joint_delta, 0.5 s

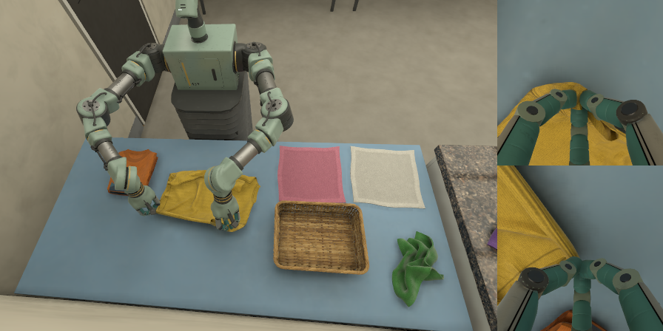R joints 99 22 -110 68 -105 88 -90, 635 -166 860, 9 0 -100, 30 -95 3, 0, tips 0 -5 148, 2 4 145, -7 7 148. L joints 100 21 -107 66 -113 80 -6, 696 153 904, 33 0 -94, 82 -49 29, 1, tips 0 8 147, 7 -5 148, -7 -5 148. Torso joints 282. Base. Camera 968 315 1835, -49 -10 -87, -8 99 -7

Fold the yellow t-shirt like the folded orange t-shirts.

R530533490593500499392551t500534473i468479464m538475460 L568558494659525587541549t500466475i461524459m540524459 B500500500
